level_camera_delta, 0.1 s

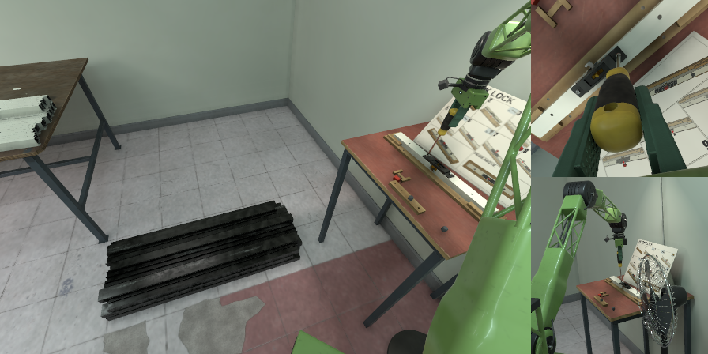R 651 477 743, 0 100 0, 16 0 99, 31. Camera 1519, 0 71 71, 100 0 0

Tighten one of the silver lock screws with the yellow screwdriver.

R499502498499541500469
